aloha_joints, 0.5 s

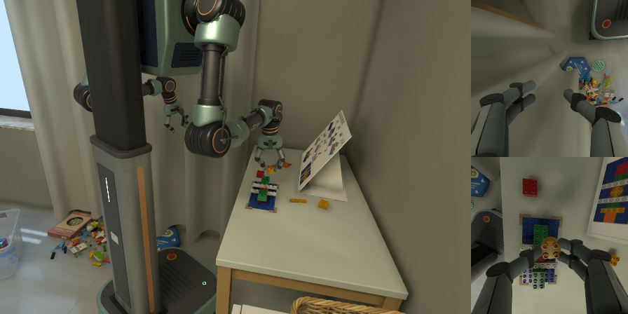R joints -21 9 121 6 -90 57, 342 -271 107, 17 -2 -98, 60 -79 12, 22, tips 0 -20 145, 12 20 146, -12 18 146. L joints -30 8 130 0 -80 -1, 333 278 135, 34 9 -94, -94 13 -33, 43, tips 0 31 145, 12 -30 147, -12 -30 147. Torso joints 790. Base. Camera -508 -789 569, 71 58 -40, 65 -76 6
[-0.523, 0.138, 2.271, 0.000, -1.403, -0.023, 0.34, 0.000, 0.031, 0.145, 0.012, -0.030, 0.147, -0.012, -0.030, 0.147, -0.360, 0.152, 2.111, 0.109, -1.574, 0.994, 0.17, 0.000, -0.020, 0.145, 0.012, 0.020, 0.146, -0.012, 0.018, 0.146, 0.790, 0.000, 0.000, 0.000]

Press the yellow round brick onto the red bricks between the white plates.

[-0.523, 0.138, 2.271, 0.000, -1.403, -0.023, 0.34, 0.000, 0.031, 0.145, 0.012, -0.029, 0.146, -0.012, -0.030, 0.146, -0.404, 0.204, 2.017, 0.185, -1.588, 1.142, 0.05, 0.000, 0.003, 0.134, 0.012, 0.000, 0.138, -0.012, 0.002, 0.139, 0.790, 0.000, 0.000, 0.000]
